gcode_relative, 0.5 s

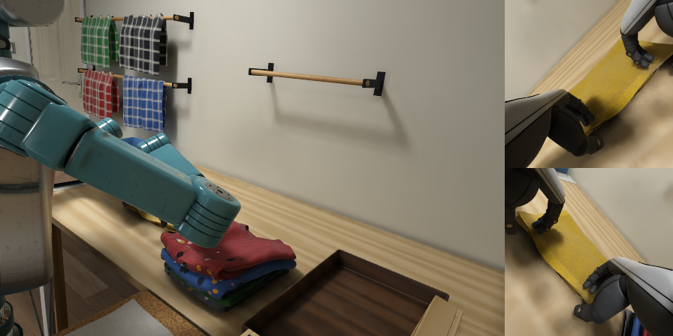R 429 -94 45, -15 -4 -99, 95 28 -16, 33, tips 15 23 125, 21 71 126, 4 71 126. L 405 75 45, -16 -2 -99, -98 -10 16, 33, tips 15 -23 125, 21 -70 126, 4 -71 126. Base. Camera -33 -836 462, 68 67 -28, 72 -69 8

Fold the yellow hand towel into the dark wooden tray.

T1 G91 G1 X6.4 Y6.6 Z6.6 A1.9 B-7.9 C7.3 S46.8
T1 M100 (thumb) -0.2 -9.9 0.1
T1 M100 (index) 0.0 8.8 -0.3
T1 M100 (middle) 0.0 9.2 0.1
T2 G91 G1 X9.1 Y-3.8 Z7.0 A0.7 B-8.1 C5.3 S45.9
T2 M100 (thumb) -0.2 9.0 0.1
T2 M100 (index) 0.0 -9.2 0.1
T2 M100 (middle) 0.0 -9.2 0.1
